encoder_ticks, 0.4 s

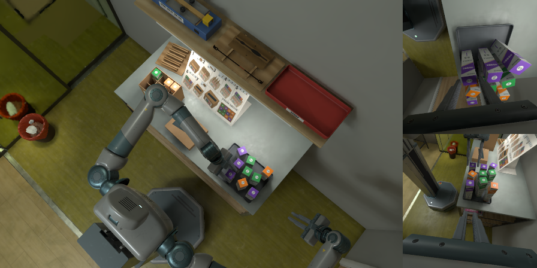R joints 89 78 -80 83 -56 96 -82, 525 -508 262, -2 57 -82, 100 4 0, 16. L joints 101 12 -106 112 86 -45 18, 495 -158 175, 5 -50 -86, 100 9 0, 54. Torso joints 753. Base. Camera 275 -261 1723, 17 22 -96, 68 -74 -5
3063,2934,1143,2995,1408,3140,1112,16,3198,2186,847,3324,3021,1540,2256,54,753,0,0,2048

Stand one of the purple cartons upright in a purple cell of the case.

3063,2934,1143,2996,1408,3140,1112,16,3198,2186,847,3323,3024,1539,2253,38,753,0,0,2048
